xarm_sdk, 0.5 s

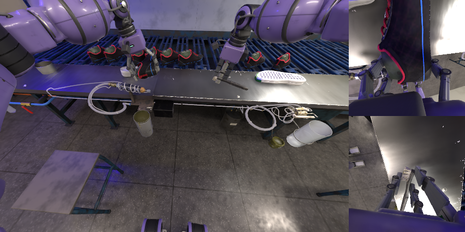R 771 -188 83, 6 10 -99, 92 -39 1, 29. L 742 185 117, 4 -24 -97, 21 -95 25, 100. Camera 213 6 423, 64 5 -77, 8 -100 0
right.set_servo_cartesian([771.2, -187.8, 82.6, 179.1, -6.5, 67.3])
right.set_gripper_position(193)
left.set_servo_cartesian([741.7, 184.8, 116.8, 165.7, 0.8, 12.1])
left.set_gripper_position(665)

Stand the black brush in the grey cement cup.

right.set_servo_cartesian([721.6, -92.0, 122.2, 179.2, -27.2, 67.6])
right.set_gripper_position(0)
left.set_servo_cartesian([741.5, 185.0, 119.5, 165.6, 0.2, 12.1])
left.set_gripper_position(602)
